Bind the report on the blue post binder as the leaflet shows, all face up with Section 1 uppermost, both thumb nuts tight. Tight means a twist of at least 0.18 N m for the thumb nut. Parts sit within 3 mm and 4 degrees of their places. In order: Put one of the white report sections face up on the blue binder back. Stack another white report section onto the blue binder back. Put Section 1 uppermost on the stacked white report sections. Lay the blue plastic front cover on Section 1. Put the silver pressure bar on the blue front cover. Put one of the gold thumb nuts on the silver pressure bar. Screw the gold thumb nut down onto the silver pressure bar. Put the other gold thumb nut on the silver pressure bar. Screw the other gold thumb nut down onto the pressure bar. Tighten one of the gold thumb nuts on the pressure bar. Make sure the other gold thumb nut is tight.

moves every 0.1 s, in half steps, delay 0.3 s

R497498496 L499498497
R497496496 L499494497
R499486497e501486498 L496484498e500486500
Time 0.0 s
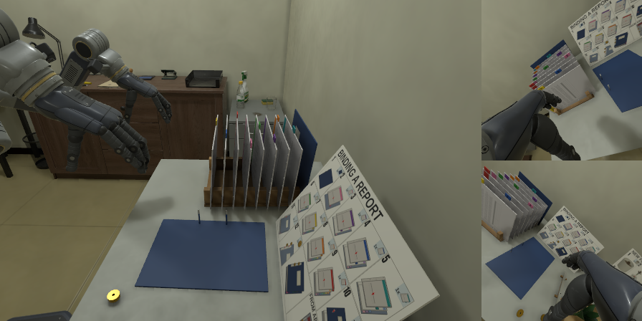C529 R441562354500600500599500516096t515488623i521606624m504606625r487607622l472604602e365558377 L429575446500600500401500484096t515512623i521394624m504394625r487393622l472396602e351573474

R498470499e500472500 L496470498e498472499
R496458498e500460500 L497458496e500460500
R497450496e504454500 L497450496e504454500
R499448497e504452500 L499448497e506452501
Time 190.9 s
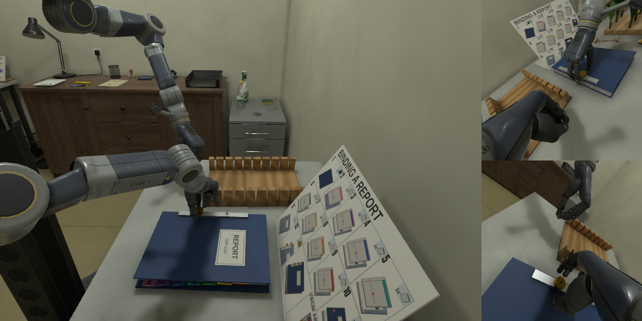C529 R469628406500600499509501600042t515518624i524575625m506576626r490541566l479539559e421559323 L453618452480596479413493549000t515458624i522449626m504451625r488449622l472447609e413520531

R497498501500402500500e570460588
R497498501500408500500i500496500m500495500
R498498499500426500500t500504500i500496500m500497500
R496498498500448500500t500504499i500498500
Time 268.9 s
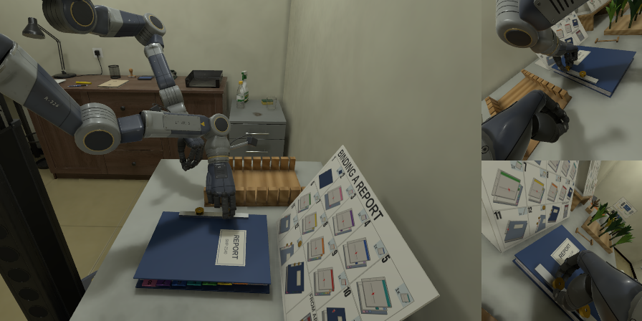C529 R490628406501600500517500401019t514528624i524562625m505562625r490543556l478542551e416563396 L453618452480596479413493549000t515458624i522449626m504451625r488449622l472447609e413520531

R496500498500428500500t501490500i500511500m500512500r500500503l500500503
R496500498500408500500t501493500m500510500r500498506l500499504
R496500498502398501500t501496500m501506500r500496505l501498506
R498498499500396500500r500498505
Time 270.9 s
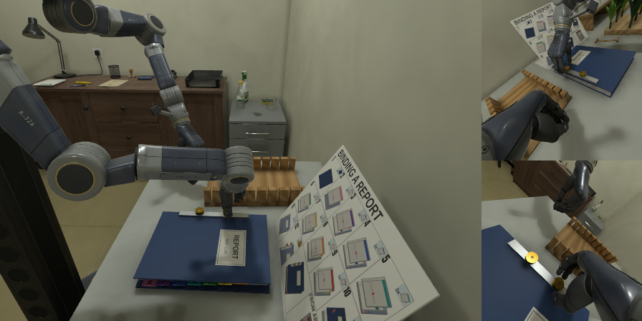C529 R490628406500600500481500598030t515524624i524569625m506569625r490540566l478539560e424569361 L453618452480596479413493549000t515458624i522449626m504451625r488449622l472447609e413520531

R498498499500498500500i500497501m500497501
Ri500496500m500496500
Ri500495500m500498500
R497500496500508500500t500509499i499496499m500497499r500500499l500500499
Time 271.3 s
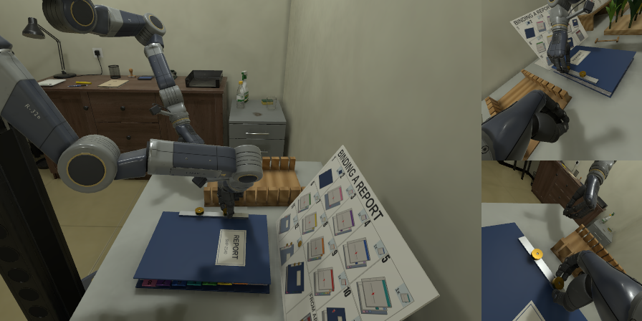C529 R490628406501600500469500595024t515526624i524565625m506565625r490540566l479539560e429565361 L453618452480596479413493549000t515458624i522449626m504451625r488449622l472447609e413520531

R497500496500518500500t501520495i499492497m499492497r500500497l500500498
R497498496500532500500t503528490i498488495m499488494l500500497
R499498497500550500500i498487495m499487494r500500497
R498500499500574500500t504526490i497485495m500486494r500500497l501501497
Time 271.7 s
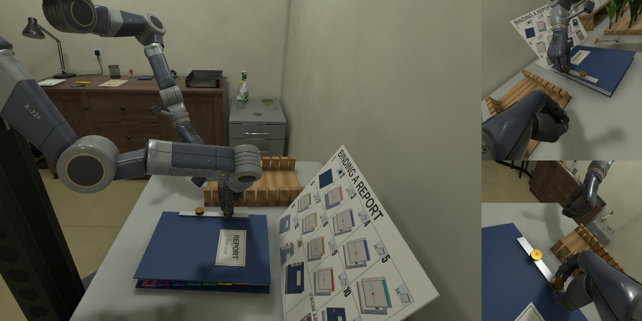C529 R490628406500600500475500597019t515528624i524562625m506562625r490540565l479539559e427567361 L453618452480596479413493549000t515458624i522449626m504451625r488449622l472447609e413520531

R498498499500594500500r500500497
R498498499500602500500r500500497l501501498
R498498499500602500500r500500497l500500498
R497498501501596498500e430518519
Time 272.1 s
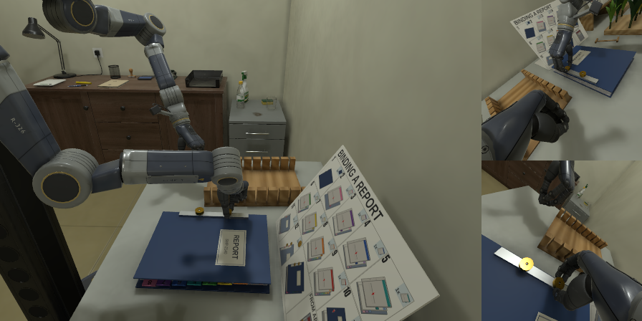C529 R490628406500600499519501598017t515530624i524562625m506562625r490540562l479540556e417573360 L453618452480596479413493549000t515458624i522449626m504451625r488449622l472447609e413520531

R497498501501588498500r500501498l500500498e446510528
R498498499500586500500e463504530
R498498499498586499500e480500532
R497500501498586499500r499501499l500501499
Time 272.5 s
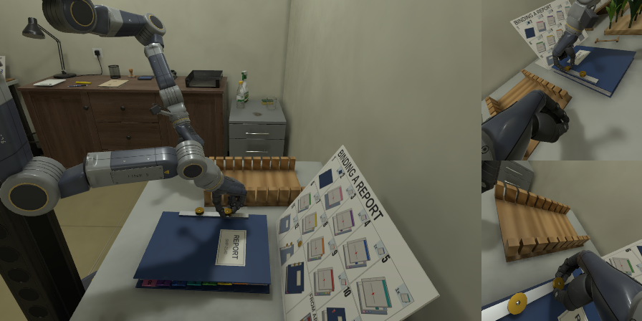C529 R490628406500600500581500558017t514530624i524562625m507562625r491540558l479540553e398579362 L453618452480596479413493549000t515458624i522449626m504451625r488449622l472447609e413520531

R497500501500588500500
R498498499500592500500
R500498500499598502500r500501499l500501499
R500500500499602502500e554470580
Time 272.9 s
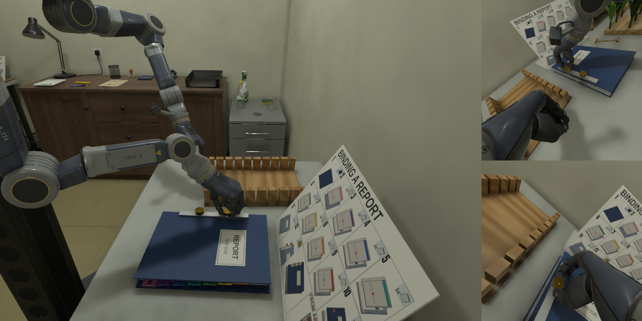C529 R490628406500600500599500488017t514530624i524562625m507562625r490541557l479541551e394579370 L453618452480596479413493549000t515458624i522449626m504451625r488449622l472447609e413520531

R500498500500604500500
R497498501500600500500t505528490i498487495r500501499
R497498501499580502500
R498498499499558502500
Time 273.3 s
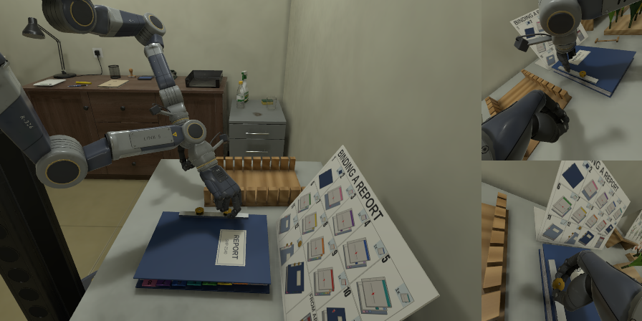C529 R490628406500600500570500429017t514529624i523561625m507561625r490542556l478542551e401575381 L453618452480596479413493549000t515458624i522449626m504451625r488449622l472447609e413520531

R498496499499538502500
R498496499501522503500
R500498500502510501500
hold
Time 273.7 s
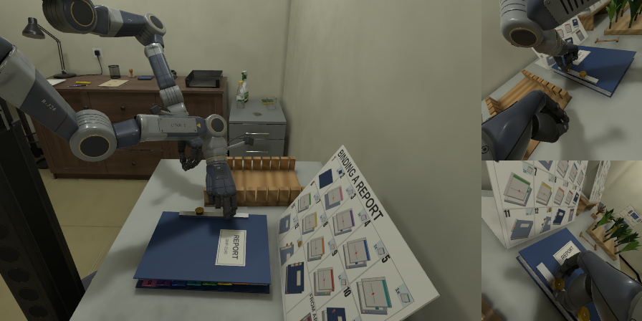C529 R490628406501600499520499402017t513529624i524561625m507561625r490543555l478542551e416564395 L453618452480596479413493549000t515458624i522449626m504451625r488449622l472447609e413520531

Rt507527490
hold
Rt505521493i498490496m499489495
Rt501507498i499497499m500496499
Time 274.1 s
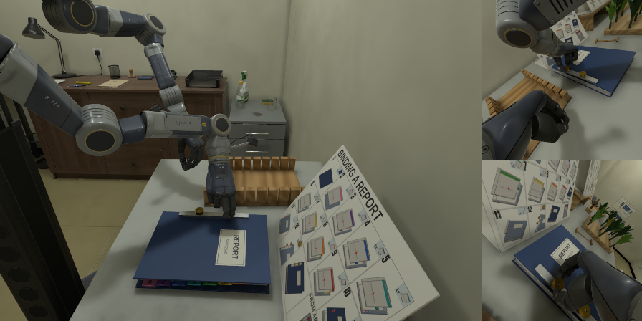C529 R490628406500600500516500401017t514529624i524561625m507561625r490543555l478542551e417563395 L453618452480596479413493549000t515458624i522449626m504451625r488449622l472447609e413520531

Rt499499500i500501500m500501500
R500498500500494500500t499498500i500502500m500502500
R498498499500484500500t500497500i500503500m500503500
R498500499502468501500t500496500i500503500m500503500
R498500499502452501500t501490500i500511500m500512499r500498504l500498504
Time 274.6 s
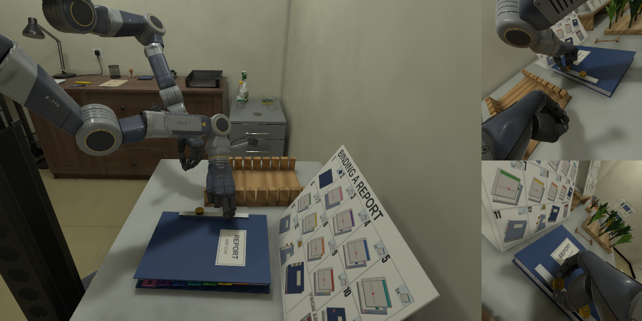C529 R490628406500600500516500401020t513527624i524563625m507563626r490543555l478542551e417563395 L453618452480596479413493549000t515458624i522449626m504451625r488449622l472447609e413520531

R496500498500428500500t501493500m500512499r500499503l500499503
R497500496500408500500m500507500r500498506l501498505
R496500498500398500500t501499500r500499504
R496498498500396500500l500500502
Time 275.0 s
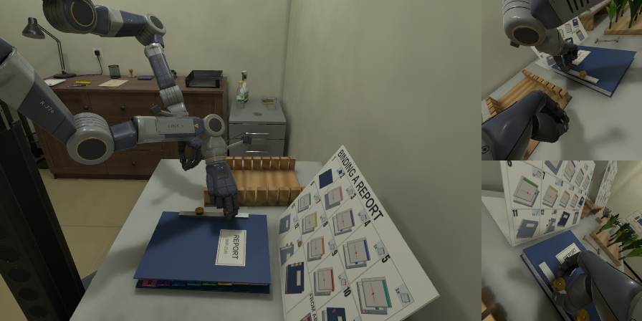C529 R490628406500600500538500408031t513523624i524568625m507569625r490542556l478541551e411568391 L453618452480596479413493549000t515458624i522449626m504451625r488449622l472447609e413520531

R499498497500398500500r500500502l500500502
R501500498501402498500r500500502
R499500497503408499500r500500502l500500502e486508454
R499498497503412499500r500500502l500500502e505504457
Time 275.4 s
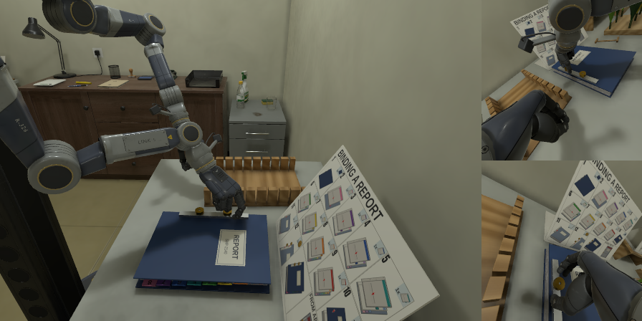C529 R489628406499600499595500468042t515518624i524575625m507576625r490540562l478540556e395579372 L453618452480596479413493549000t515458624i522449626m504451625r488449622l472447609e413520531

R499500497502414501500r500500502e521500466
R499500497502414501500e537494470
R499500497502412501500t500505500i500495500m500495500
R500500496502406501500e570482481
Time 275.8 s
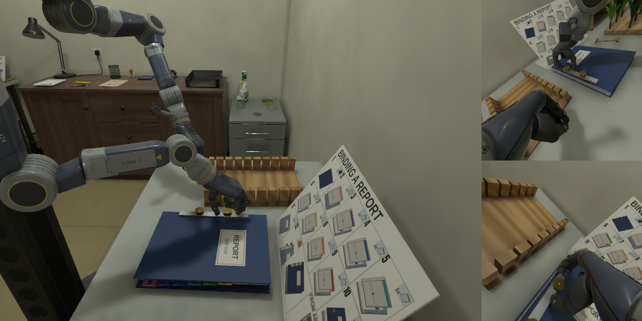C529 R490628406500600499595500530042t515518624i524575625m507576625r490540565l478539559e394580365 L453618452480596479413493549000t515458624i522449626m504451625r488449622l472447609e413520531

R499500497502404501500i500495500m500495500
R501498494502422501500t500503500m500496500
R500498496502444501500m500498500
R497498496502466501500t501512498i499494499m499494498r500500498l501500498
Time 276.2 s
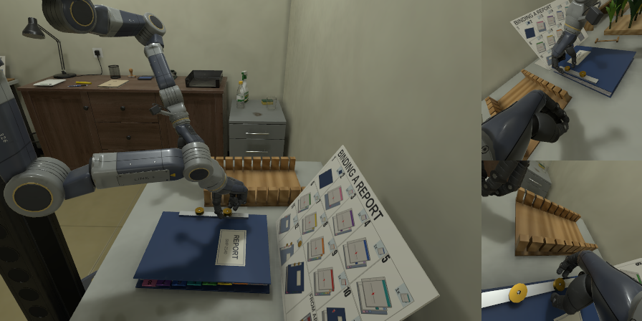C529 R490628406501600499547500588034t515522624i524570625m507571625r490540566l478539559e409576359 L453618452480596479413493549000t515458624i522449626m504451625r488449622l472447609e413520531

R497498496500482500500t500503500i499498500m500498500r499500500l501500500
R499498497500492500500t501510498i499494499m500494498r500500498l500500499
Rt500497501i500503501m500503501r500500501l500500501
Rt500496501
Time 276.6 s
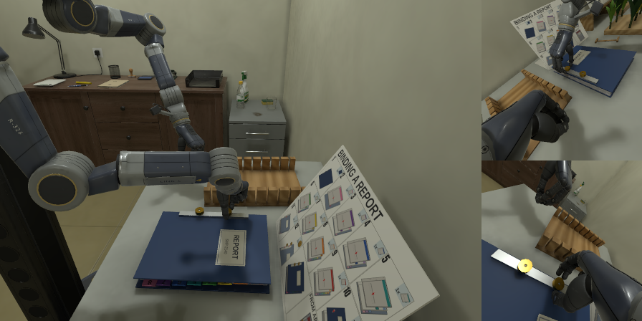C529 R490628406501600500511500599023t515528624i524566625m506566624r490540565l479539558e417573358 L453618452480596479413493549000t515458624i522449626m504451625r488449622l472447609e413520531

R498498499t500503500i500499500m500499500
Rt501516496i499491498m500492498r500500498l500500498
Rt502526491i499486496m499487495r500500497
Rt503526490i499487496m499488496r500500497l501500497
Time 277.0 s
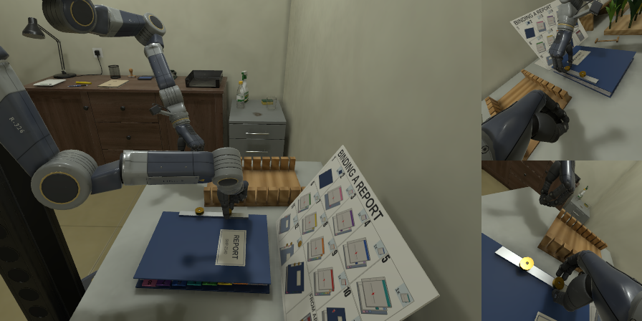C529 R490628406500600500508500600026t515526624i523567626m506567625r490540565l479539559e418572358 L453618452480596479413493549000t515458624i522449626m504451625r488449622l472447609e413520531

Rt502518494i499490497m500492497r500500497
Rt503519494i498489497r500500497l501501498
Rt503522492i498488496m500492497r500500497l500500498
Rt503520494i498490497m500493498r500500497l500500498
